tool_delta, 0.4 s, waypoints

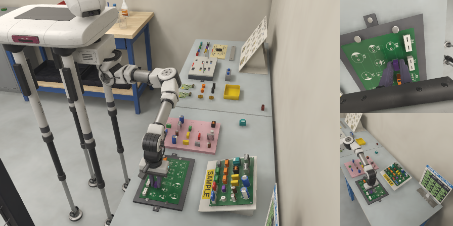R -94 939 820, 0 100 0, -97 0 24, 16. Base. Camera 952, -2 58 81, 100 4 0

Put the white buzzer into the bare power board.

R498499472
